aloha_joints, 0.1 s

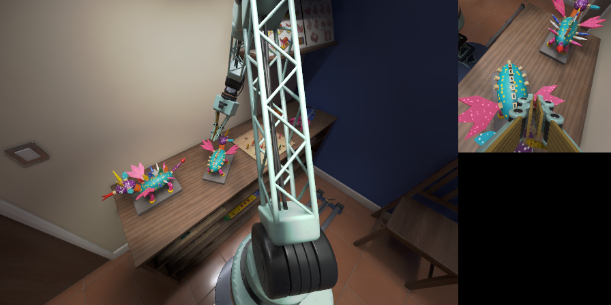R joints 31 41 103 28 56 19, 684 -239 238, -3 47 -88, 94 30 14, 5. Torso joints 220. Camera 44 159 832, 56 -45 -70, -63 -78 0
[0.543, 0.715, 1.797, 0.492, 0.983, 0.335, 0.03, 0.220]

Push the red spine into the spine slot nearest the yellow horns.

[0.522, 0.758, 1.742, 0.359, 1.055, 0.331, 0.00, 0.220]
